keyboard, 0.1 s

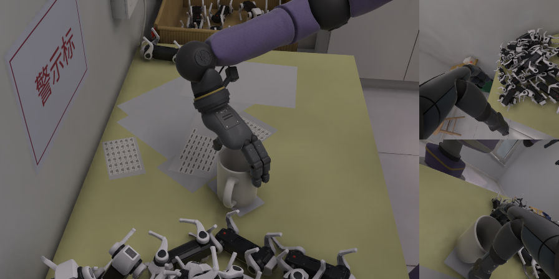R 65 633 694, 4 100 -3, 62 -5 -78, 83, tips 17 -20 100, 26 101 102, 7 101 102. L 287 375 339, 0 100 0, 77 0 64, 83, tips 17 11 104, 26 -92 107, 7 -92 107. Camera 716, 1 64 77, 100 -2 0

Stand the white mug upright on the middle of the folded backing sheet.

R> r5 x1 thumb -1 0 0
